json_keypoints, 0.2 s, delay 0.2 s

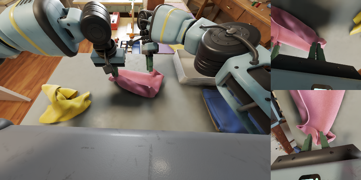R 547 -61 73, -56 -13 -82, 80 19 -57, 26. L 475 105 108, 8 -2 -100, -2 100 -2, 4. Base. Camera 202 2 428, 51 2 -86, 4 -100 0
{"right": {"points": [613.4, -45.2, 171.0, 528.2, -65.2, 85.8, 564.9, -56.4, 59.4]}, "left": {"points": [465.5, 107.2, 227.8, 475.0, 117.3, 108.0, 475.5, 93.3, 108.4]}, "base": [0.0, 0.0, 0.000]}

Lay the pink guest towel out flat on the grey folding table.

{"right": {"points": [608.2, -52.8, 160.4, 523.0, -72.7, 75.1, 559.7, -63.9, 48.8]}, "left": {"points": [465.8, 107.5, 227.6, 475.2, 115.6, 107.9, 475.6, 95.6, 108.2]}, "base": [0.2, 0.3, 0.000]}
